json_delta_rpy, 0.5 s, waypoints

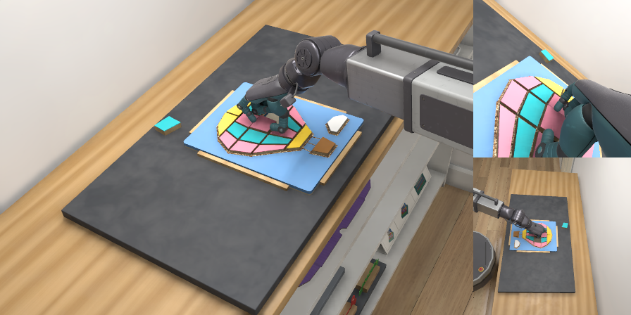R 682 -260 40, 3 3 -100, 99 -17 3, 14, tips 17 23 105, 17 72 105, 7 32 70, -8 28 65, -16 30 56. Base. Camera 290 603 830, 35 -65 -68, -91 -40 -8

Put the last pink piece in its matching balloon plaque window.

{"arm": {"position": {"x": -0.6, "y": 0.0, "z": -0.8}, "grip": 0.19, "thumb": {"thumb_x": 0.1, "thumb_y": -2.4, "thumb_z": 1.0}, "index": {"index_x": 0.0, "index_y": 2.2, "index_z": 0.1}, "middle": {"middle_x": 0.0, "middle_y": 1.0, "middle_z": 7.0}, "ring": {"ring_x": -0.1, "ring_y": 0.0, "ring_z": 3.7}, "little": {"little_x": -1.0, "little_y": 0.0, "little_z": 5.1}}, "base": {"forward": 0.1, "left": -0.1, "turn_left": 0.0}}
